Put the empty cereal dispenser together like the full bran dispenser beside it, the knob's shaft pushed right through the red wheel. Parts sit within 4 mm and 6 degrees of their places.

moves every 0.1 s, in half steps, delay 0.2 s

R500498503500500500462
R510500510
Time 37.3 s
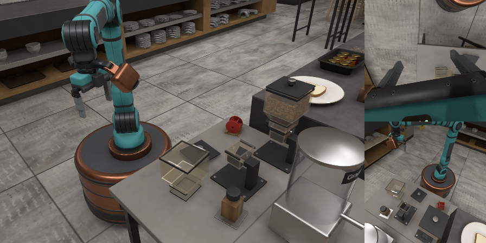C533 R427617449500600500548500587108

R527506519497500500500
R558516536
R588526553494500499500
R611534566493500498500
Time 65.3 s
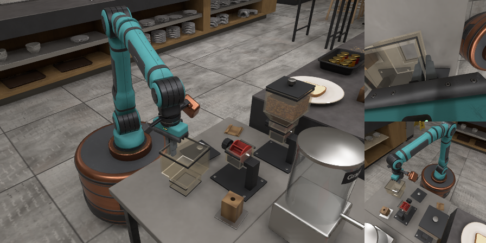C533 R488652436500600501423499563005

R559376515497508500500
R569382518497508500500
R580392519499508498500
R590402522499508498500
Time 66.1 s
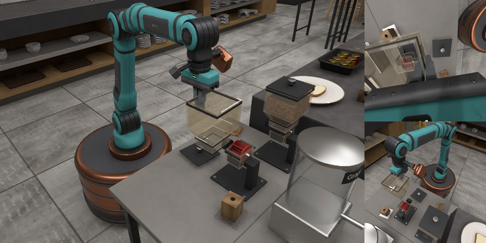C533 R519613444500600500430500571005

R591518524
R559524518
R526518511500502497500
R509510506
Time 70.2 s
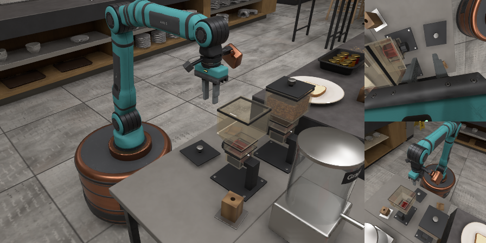C533 R519632467500600499436501577038

R476644531500506500500
R479640526500506500500
R485626519
R491606512502504499500
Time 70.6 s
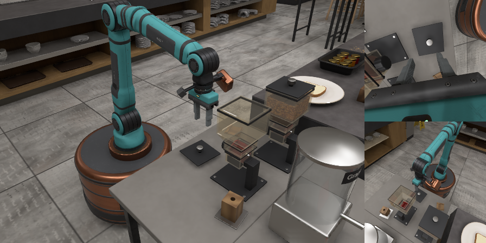C533 R514655473500600499438500579052

R496574508
R496546505
R498520504
hold
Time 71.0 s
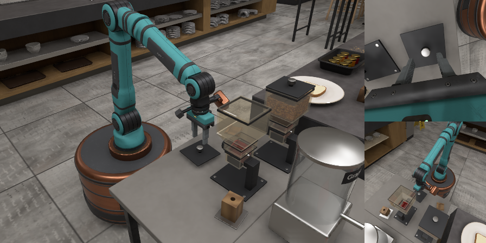C533 R513675475500600500440500580052

hold
hold
R500510503
R501522502
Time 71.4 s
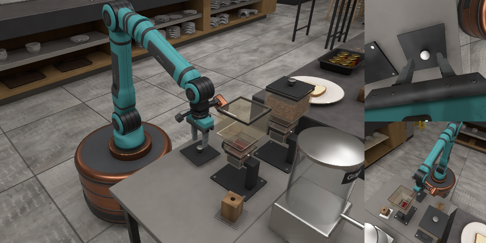C533 R513676475500600500440500580052

R501536502
R500540500
R498536501
R497528502
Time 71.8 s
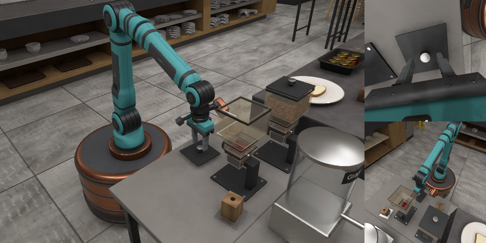C533 R513682475500600500440500580052

R500516503
R500508503
R500502503
hold
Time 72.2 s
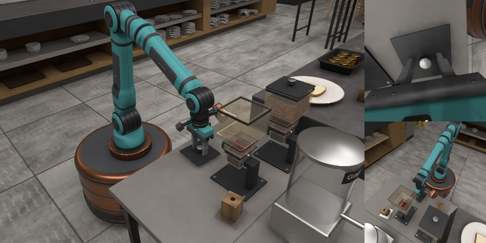C533 R513686475500600500440500580052

R498498501498500501460
R498498501498500501460
R500498503500500500460
R500498503500500500473
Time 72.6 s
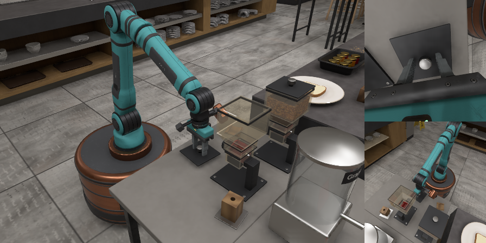C533 R513686475500600500440500580027

hold
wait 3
R500480503
R500456503
R498412501500498500500
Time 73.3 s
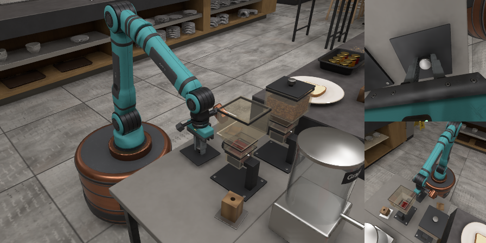C533 R513685475500600500440500580027

R498376501
R498352501500498500500
R500346503500498500500
R500346503500496500500
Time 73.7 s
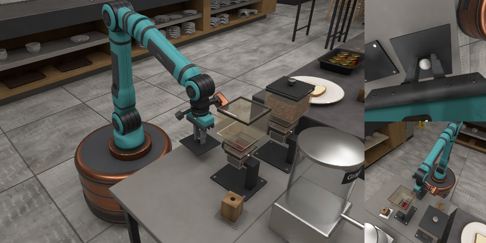C533 R513667475500600500439500579027

R500346503500496500500
R501346502500496500500
R502346499500496500500
R505348494498494501500
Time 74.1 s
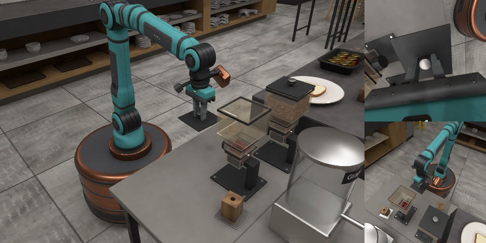C533 R513635475500600500437500578027

R512354486
R529372468500496500500
R547396446500496500500
R569432419500496500500
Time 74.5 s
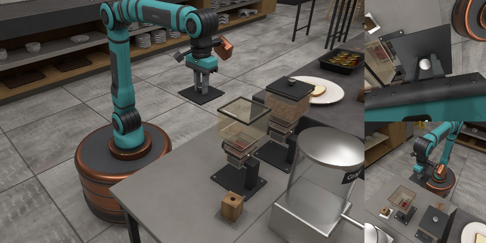C533 R516609471500600500435500576027

R583460401498496501500
R592486390
R593502388500496500500
R585514400
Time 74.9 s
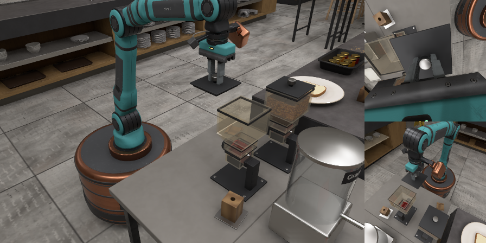C533 R531602453500600500433500574027

R572520417
R550518444
R532512466
R513506485
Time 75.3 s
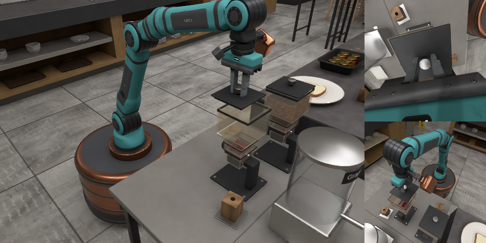C533 R543605440500600500432500574027

hold
hold
hold
hold
R500506503
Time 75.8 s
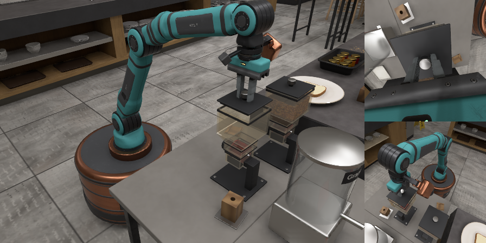C533 R545606437500600500432500574027

R500512503500498500500
R500518503
R500518503
R500516503
R500512503
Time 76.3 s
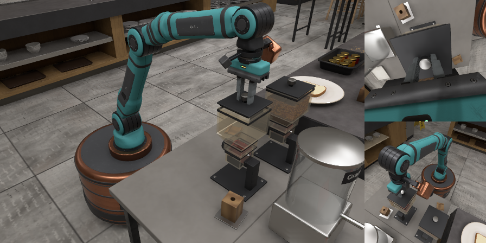C533 R545609437500600500432500573027

R500506503
R498502504
R498500504
hold
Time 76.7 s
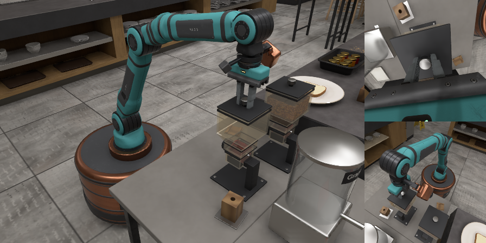C533 R545612437500600500432500573027

hold
R498500501500500500521
hold
hold
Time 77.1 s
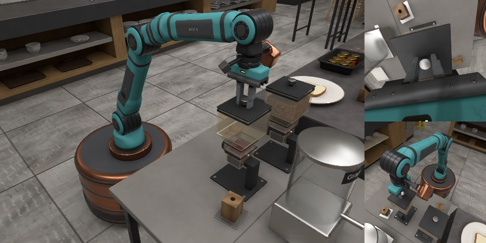C533 R545612437500600500432500573027

R500498503
R500496503
R500484503
R500468503
R498446504
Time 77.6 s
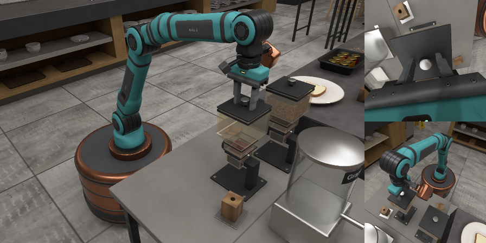C533 R545612437500600500432500573048

R498430504
R498426504
R500434503
R500454503
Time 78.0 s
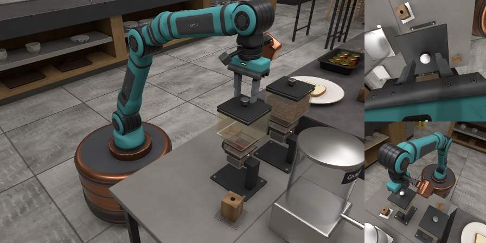C533 R545601437500600500432500573048

R500472503
hold
hold
hold
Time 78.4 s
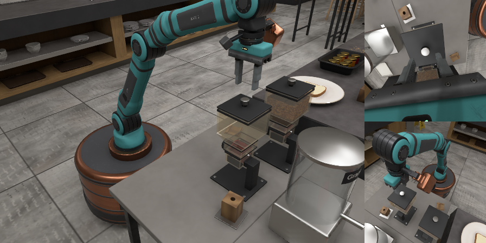C533 R545595437500600500432500573048

hold
hold
hold
hold
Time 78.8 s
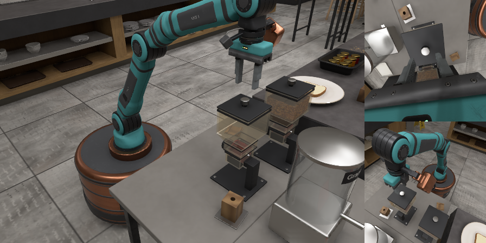C533 R545595437500600500432500573048

hold
hold
hold
hold
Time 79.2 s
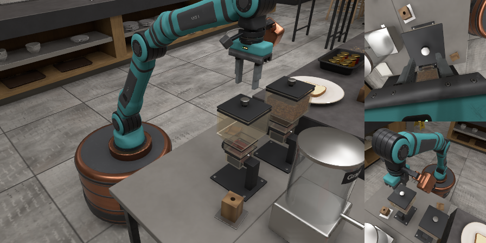C533 R545595437500600500432500573048

done
